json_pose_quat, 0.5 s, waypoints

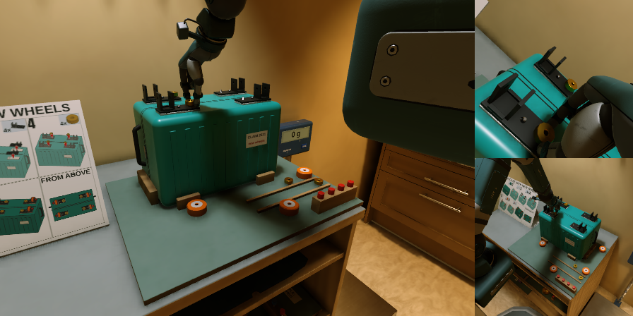R 614 -1 266, 0 4 -100, 100 -9 0, 7, tips 12 31 123, 16 63 125, 7 44 63. Base. Camera 57 334 399, 69 -60 -41, -65 -76 1
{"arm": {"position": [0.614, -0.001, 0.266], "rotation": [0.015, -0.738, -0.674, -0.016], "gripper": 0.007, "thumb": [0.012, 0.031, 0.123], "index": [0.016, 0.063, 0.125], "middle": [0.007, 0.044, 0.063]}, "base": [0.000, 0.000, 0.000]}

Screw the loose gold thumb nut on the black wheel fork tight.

{"arm": {"position": [0.613, 0.000, 0.266], "rotation": [0.044, -0.779, -0.623, -0.055], "gripper": 0.000, "thumb": [0.020, 0.050, 0.117], "index": [0.018, 0.044, 0.118], "middle": [0.007, 0.045, 0.063]}}
